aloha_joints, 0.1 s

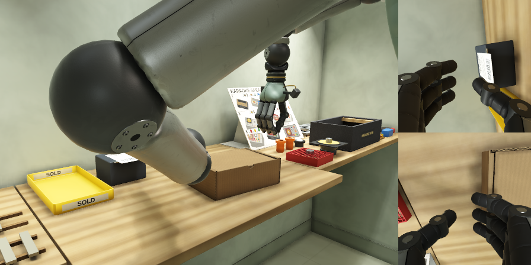R joints 109 25 -123 95 -63 14 71, 557 -157 155, 0 0 -100, 5 100 0, 20, tips 0 -20 145, 23 18 146, 0 18 146, -23 18 147. L joints 32 55 -77 106 41 -26 40, 651 232 145, 98 -16 -15, -11 22 -97, 21, tips 0 20 144, 23 -19 146, 0 -19 146, -23 -19 146. Torso joints 775. Base. Camera -64 597 321, 79 -58 -19, -59 -81 0
[0.552, 0.954, -1.336, 1.842, 0.717, -0.450, 0.693, 0.17, 0.000, 0.020, 0.144, 0.023, -0.019, 0.146, 0.000, -0.019, 0.146, -0.023, -0.019, 0.146, 1.899, 0.440, -2.154, 1.660, -1.106, 0.251, 1.244, 0.16, 0.000, -0.020, 0.145, 0.023, 0.018, 0.146, 0.000, 0.018, 0.146, -0.023, 0.018, 0.147, 0.775, 0.000, 0.000, 0.000]

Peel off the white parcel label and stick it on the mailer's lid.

[0.560, 0.876, -1.295, 1.808, 0.714, -0.644, 0.787, 0.19, 0.000, 0.022, 0.146, 0.023, -0.020, 0.146, 0.000, -0.020, 0.147, -0.023, -0.020, 0.146, 1.897, 0.436, -2.155, 1.659, -1.106, 0.249, 1.247, 0.16, 0.000, -0.021, 0.145, 0.023, 0.018, 0.146, 0.000, 0.018, 0.147, -0.023, 0.018, 0.147, 0.775, 0.000, 0.000, 0.000]
